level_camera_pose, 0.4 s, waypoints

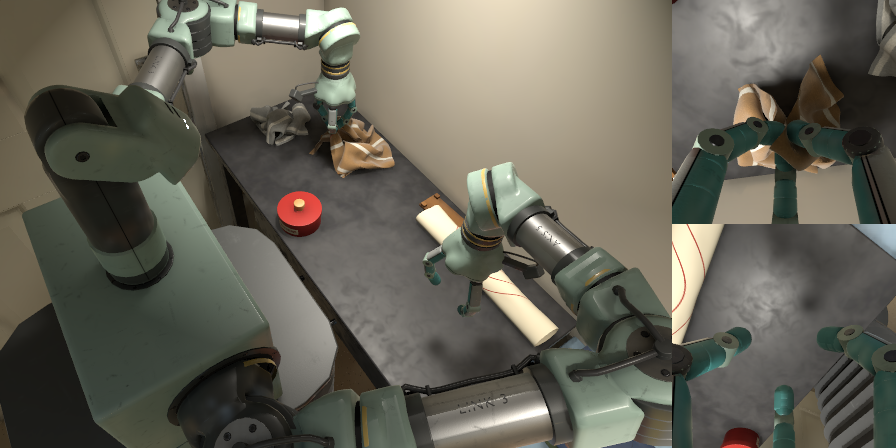R 219 732 422, 0 100 0, -83 0 -56, 60, tips 0 -38 147, 33 19 147, -33 19 147. L 9 779 874, 0 100 0, -81 0 59, 1, tips 0 11 144, 6 -2 142, -8 -3 142. Base. Camera 1732, 1 80 60, 100 -2 0
R555683356500600500417500444060t500500500i500500500m500500500 L502695468500600500419500559001t500500500i500500500m500500500 B500500500

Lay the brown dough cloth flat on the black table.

L506668461524597500449513585003t500486492i482509488m518509487
